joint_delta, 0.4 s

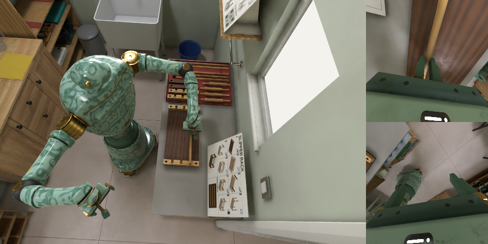R joints 137 77 -105 106 159 -140 85, 403 -423 310, 0 0 -100, 0 -100 0, 110. L joints 96 30 -104 85 116 -90 20, 538 162 58, 0 1 -100, -88 -47 0, 12. Torso joints 303. Base. Camera 718 -326 1297, -19 38 -90, 86 51 3

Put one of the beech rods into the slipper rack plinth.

R500500500499500500499500 L494482496480501494500488 B500500500
